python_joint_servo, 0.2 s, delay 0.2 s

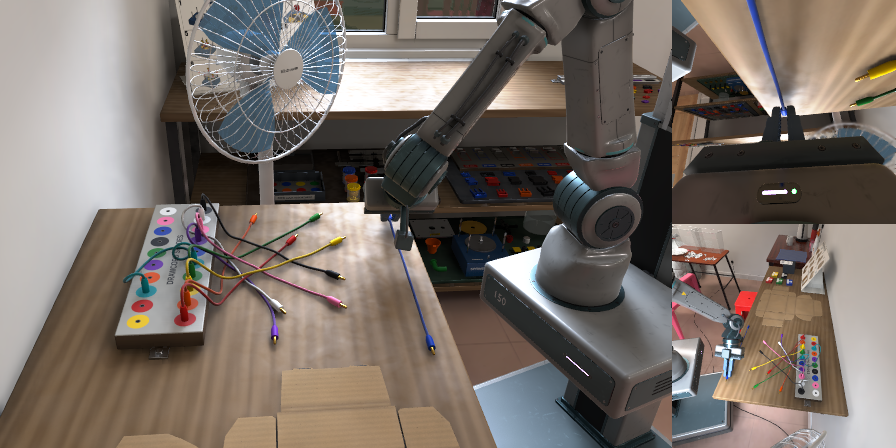R joints 17 10 16 128 -47 69 -40, 371 -156 25, -24 -65 -73, 93 -36 2, 9. Torso joints 302. Camera 869 646 545, -38 -78 -50, -90 43 2
arm.servo_j([0.296, 0.176, 0.284, 2.235, -0.822, 1.204, -0.707])
arm.gripper.move(0.009)
torso.move(0.302)

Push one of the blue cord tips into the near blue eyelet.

arm.servo_j([0.352, 0.173, 0.248, 1.987, -0.608, 1.148, -0.652])
arm.gripper.move(0.000)
